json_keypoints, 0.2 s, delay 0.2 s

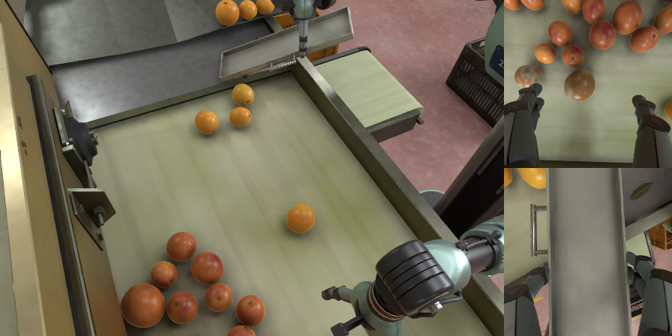R 397 -489 173, -9 -4 -100, -44 -90 8, 103, tips 0 -61 146, 12 59 147, -12 60 146. L 702 237 156, 16 0 -99, 0 -100 0, 126, tips 0 75 145, 12 -74 147, -12 -74 147. Camera 923 312 874, -24 -52 -82, -91 42 0
{"right": {"points": [407.0, -483.7, 292.7, 423.8, -433.7, 168.6, 369.8, -544.3, 178.0], "thumb": [0.0, -61.2, 146.0], "index": [11.5, 59.3, 146.9], "middle": [-11.5, 59.5, 146.0]}, "left": {"points": [682.7, 236.6, 274.8, 701.7, 163.6, 156.3, 701.7, 309.7, 156.4], "thumb": [0.0, 75.1, 145.4], "index": [11.5, -74.1, 146.5], "middle": [-11.5, -74.1, 146.5]}}

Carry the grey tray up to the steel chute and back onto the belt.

{"right": {"points": [427.0, -484.4, 294.7, 455.6, -447.8, 171.4, 410.7, -546.6, 179.7], "thumb": [0.0, -23.0, 145.0], "index": [11.5, 20.3, 145.9], "middle": [-11.5, 35.4, 146.4]}, "left": {"points": [682.5, 236.8, 275.0, 701.5, 163.7, 156.6, 701.6, 309.8, 156.5]}}
